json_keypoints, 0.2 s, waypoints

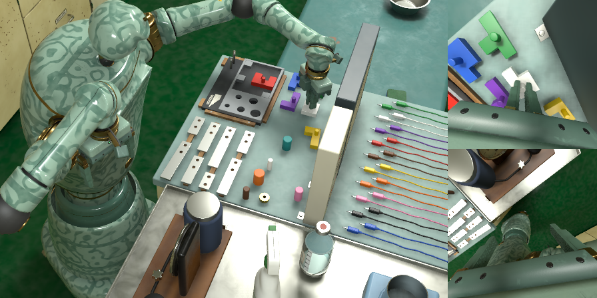R 296 -299 267, 0 0 -100, -37 -93 0, 110. L 629 315 29, 0 0 -100, 71 -70 0, 11. Base. Camera 829 -1051 1359, -22 62 -75, 93 35 2
{"right": {"points": [296.4, -299.1, 386.8, 320.1, -238.7, 266.8, 271.5, -359.2, 266.8]}, "left": {"points": [628.3, 314.7, 148.9, 639.8, 303.8, 29.0, 617.6, 325.7, 28.9]}, "base": [0.0, 0.0, 0.000]}

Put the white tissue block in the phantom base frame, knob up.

{"right": {"points": [296.3, -299.2, 386.7, 320.0, -238.8, 266.7, 271.5, -359.4, 266.8]}, "left": {"points": [628.7, 314.8, 149.8, 636.3, 307.8, 29.8, 622.0, 321.8, 29.8]}}
